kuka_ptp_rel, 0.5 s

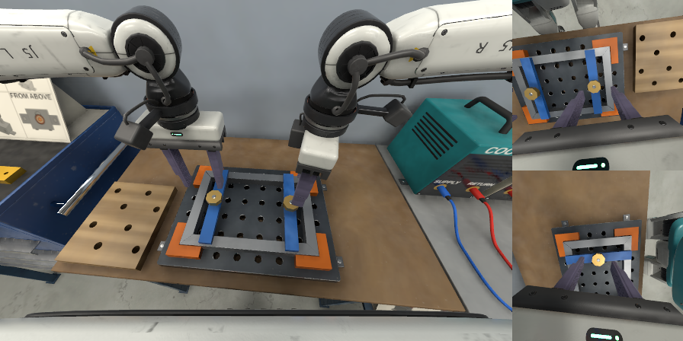R joints 117 32 -103 117 -70 82 9, 364 -100 999, 1 0 -100, -95 31 -1, 64. L joints 111 36 -98 115 -72 87 -106, 381 121 1001, 0 0 -100, 5 100 0, 64. Torso joints 352. Base. Head 0 50. Camera 147 0 1316, 64 0 -77, 0 -100 0

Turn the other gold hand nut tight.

R: PTP_REL {A1 3.61, A2 6.86, A3 1.85, A4 0.68, A5 3.58, A6 5.21, A7 -5.02}
L: PTP_REL {A1 4.39, A2 6.27, A3 1.04, A4 0.07, A5 3.83, A6 4.29, A7 -5.35}
